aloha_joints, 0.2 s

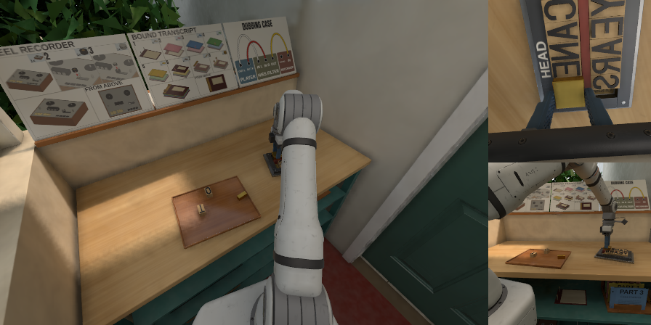R joints 25 51 72 0 57 73, 668 -277 57, 1 0 -100, -99 13 -1, 41. Torso joints 518. Base. Camera 2 123 695, 69 -24 -68, -33 -94 0
[0.428, 0.891, 1.253, 0.003, 0.988, 1.275, 0.37, 0.518, 0.000, 0.000, 0.000]

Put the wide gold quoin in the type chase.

[0.428, 0.900, 1.256, 0.003, 0.976, 1.274, 0.32, 0.518, 0.000, 0.000, 0.000]
